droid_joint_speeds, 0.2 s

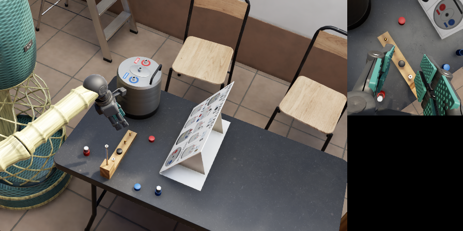R joints 80 55 101 125 75 77 33, 669 -140 233, 31 23 -92, 60 -80 0, 45. Torso joints 645. Camera 1081 -1120 1535, -13 64 -76, 94 31 10

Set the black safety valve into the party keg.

[-0.04, -0.16, -0.17, -0.29, 0.24, 0.19, -0.63, 0.66, 0.002]
